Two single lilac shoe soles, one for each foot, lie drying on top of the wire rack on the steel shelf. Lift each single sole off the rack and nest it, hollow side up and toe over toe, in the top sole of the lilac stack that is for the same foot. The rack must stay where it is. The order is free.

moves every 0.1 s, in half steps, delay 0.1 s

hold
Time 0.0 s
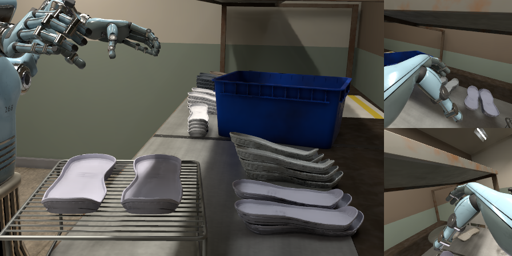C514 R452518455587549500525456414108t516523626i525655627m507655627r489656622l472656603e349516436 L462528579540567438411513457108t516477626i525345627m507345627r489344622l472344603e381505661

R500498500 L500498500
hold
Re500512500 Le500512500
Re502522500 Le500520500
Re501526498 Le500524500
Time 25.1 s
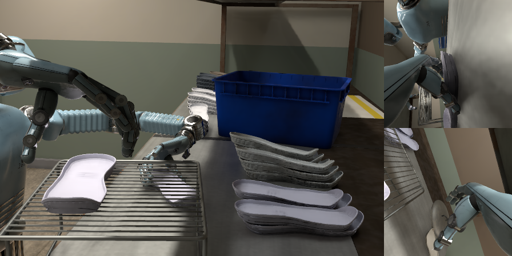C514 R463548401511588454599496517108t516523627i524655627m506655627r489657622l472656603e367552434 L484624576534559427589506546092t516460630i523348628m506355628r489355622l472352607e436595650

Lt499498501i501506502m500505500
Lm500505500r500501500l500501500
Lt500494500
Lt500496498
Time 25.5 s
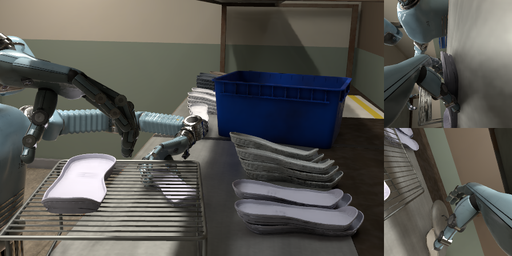C514 R462548401511588454599496517108t516523627i524655627m506655627r489657622l472656603e366552434 L484624576534559427588506546087t516458630i524352629m506358628r489355622l472353607e436595650

Lm500504500r500501500l500501500
Li501504501
Li501505501
Lt501493501
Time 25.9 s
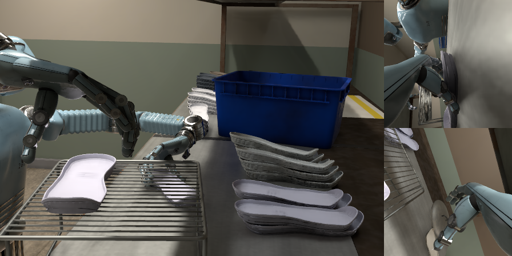C514 R463548401511588454599496517108t516523627i524655627m506655627r489657622l472656603e367552434 L484624576534559427588506546091t515462628i524351629m506357627r489356622l472354607e436595650

L498502500
hold
Lt500492501i501507501m500508501r500505500l500504499
hold
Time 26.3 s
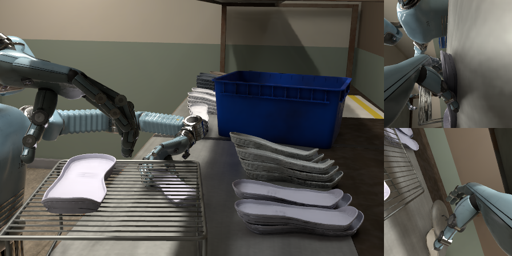C514 R463548401511588454599496517108t516523627i524655627m506655627r489657622l472656603e366552434 L484624576534559427588506546086t516458628i524353629m506358627r489357622l473355607e436595650

Lr500503500
L500498500t500494500m500509500r500501500l500501500
L501486498
L503470495
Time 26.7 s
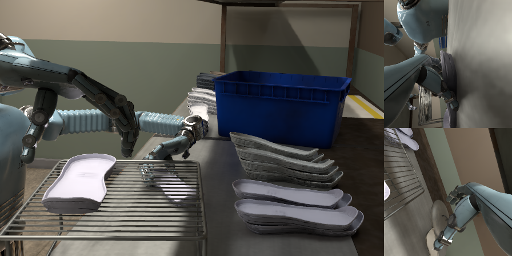C514 R463548401511588454599496517108t516523627i524655627m506655627r489657622l472656603e366552434 L484624576534559427588506546082t516456628i524356629m506359628r489361622l473358606e436595650

L506454492
L511444485
L521434470500498500500
L533428457498494500500
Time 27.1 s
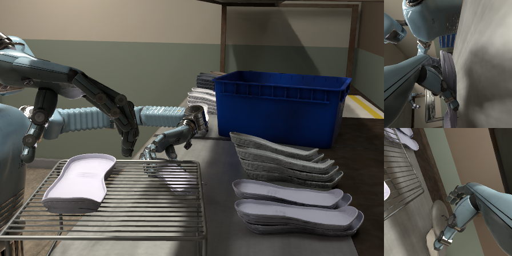C514 R463547401511588454599496517108t516523627i524655627m506655627r489657622l472656603e366552434 L486613574535559427588505547081t516456628i525357629m507360627r489361622l473358606e438591648

L544428446498486500500
L553434438498478500500
L560448434498468500500
L564466435498464500500t500493500i500504500m499509500r500502500l500502500
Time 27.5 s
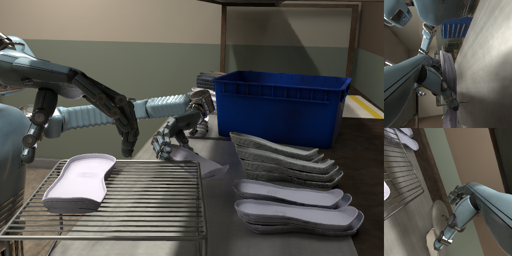C514 R463548401511588454599496517108t516523627i524655627m506655627r489657622l472656603e366552434 L499597559545559433580507560080t516456628i525357629m507360628r489361622l473358606e445584638

L563480439496462501500
L562490443496460501500
L561496446496460501500
L559500446496460499500
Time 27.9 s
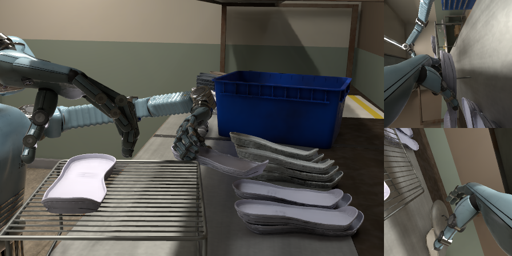C514 R463548401511588454599496517108t516523627i524655627m506655627r489657622l472656603e366552434 L512595548560559446562509578079t516455628i524358628m506360627r489363622l473361606e447583634

L556502445496462499500
L558502442496462499500
L561502438496462499500
L564504433496462499500
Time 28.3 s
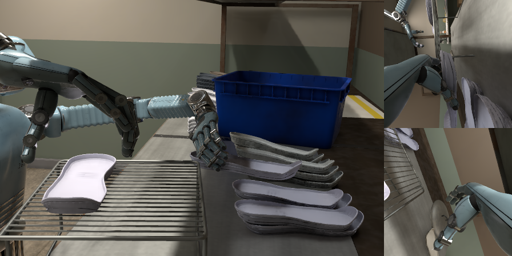C514 R463548401511588454599496517108t516523627i524655627m506655627r489657622l472656603e367552434 L526595536572559464537511592078t516454628i524359628m506360627r489363622l473361606e450582629

L568504425496464499500
L569504421498468499500
L566508424498476499500
L557510432500484498500
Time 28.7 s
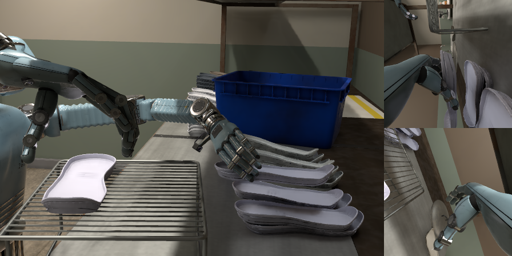C514 R463548401511588454599496517108t516523627i524655627m506655627r489657622l472656603e366552434 L541596520578559482513513598078t516454628i524359628m506360627r489363622l473360606e455578614

L545518450
L531520466499498496500
L515514484
hold
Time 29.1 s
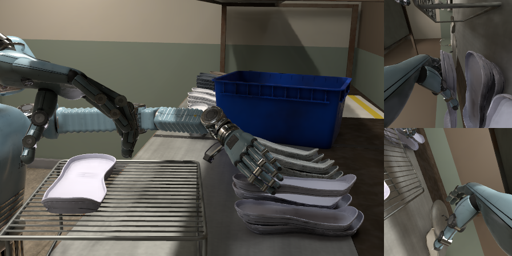C514 R463548401511588454599496517108t516523627i524655627m506655627r489657622l472656603e366552434 L550600510579559485509513599078t516454628i524359628m506360627r489363622l473360606e457581592

hold
R498498500
hold
hold
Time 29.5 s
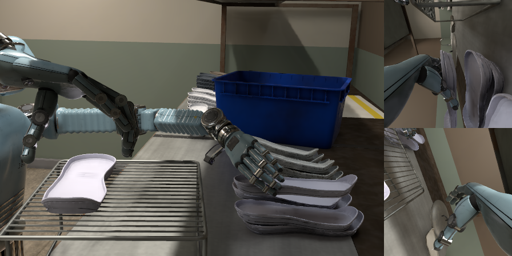C514 R463548401511588454599496517108t516523627i524655627m506655627r489657622l472656603e367552434 L550600510580558485508513599078t516454628i524359628m506360627r489363622l473361606e457582593

L500512502499500502500
L504528501498502509500
L506536499498504509500
L503532497498502507500
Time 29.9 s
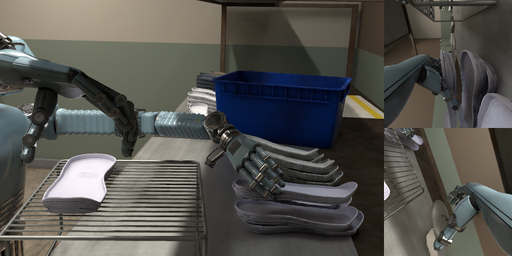C514 R463547401511588454599496517108t516523627i524655627m506655627r489657622l472656603e367552434 L551604510577561484509515598078t516454628i524359628m506360627r489363622l473361606e456583590

L502524500499500504500
R499498502 L502518501
L502516500
L502512501
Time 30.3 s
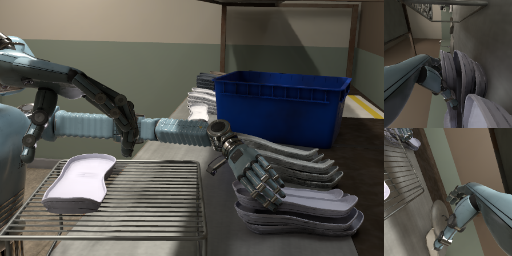C514 R463547401511588454599496517108t516523627i524655627m506655627r489657622l472656603e367552434 L551610510575563483509516598078t516454628i524359628m506360627r489363622l473361606e456586585

L502506500
L500502500
hold
hold
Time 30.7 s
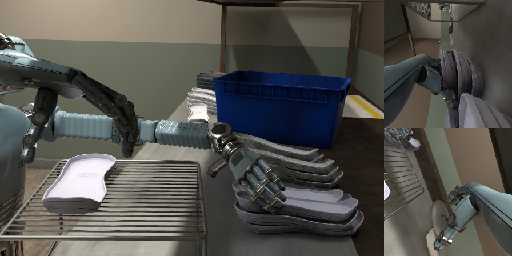C514 R463548401511588454599496517108t516523627i524655627m506655627r489657622l472656603e367552434 L552611509575563483509516598078t516454628i524359628m506360627r489363622l473361606e456587583

L500500502m500509501
Lt500498500i500501500m500504500
Lt500501500i500499500m500499500
Lt500503500i500497500m500497500r500497500l500497500
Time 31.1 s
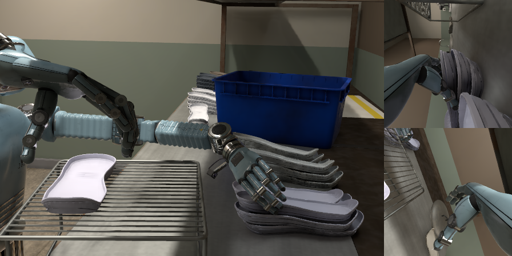C514 R463548401511588454599496517108t516523627i524655627m506655627r489657622l472656603e367552434 L552611510575563483509516598079t516455628i524358628m506360628r489363622l473360606e456587583

Lt500504500i500495500m500496500r500495500l500495500
Lt500511501i500488500m500489500r500489500l500489500
Lt500520498i501490500r500490500l500490500
Lt500520496i501495499r500491500l500493498
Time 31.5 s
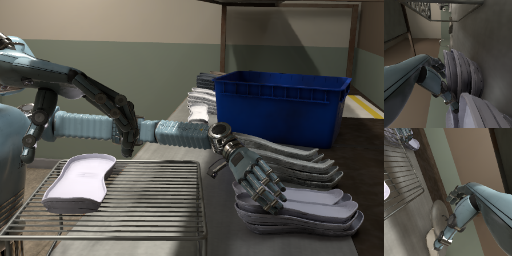C514 R463548401511588454599496517108t516523627i524655627m506655627r489657622l472656603e367552434 L552611510576563483509516598102t516467629i524346628m506349628r489352622l472348606e456587583

Lt500511497i501502499r500495500l500499500
Lt500501500r500497500l500499499
Lt500498501i500501500
hold
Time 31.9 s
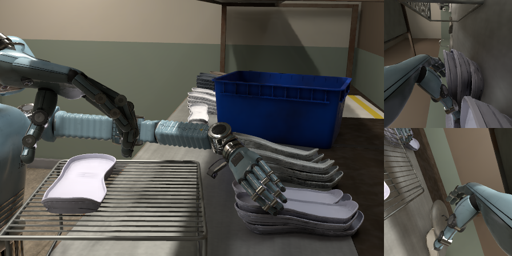C514 R463548401511588454599496517108t516523627i524655627m506655627r489657622l472656603e367552434 L552611510576563483509516598108t516476627i525348627m506347628r489347622l472347605e456587583

Lt500500499l500500501
Lt500499500
Lt500499500l501500500
L498488500l500499499
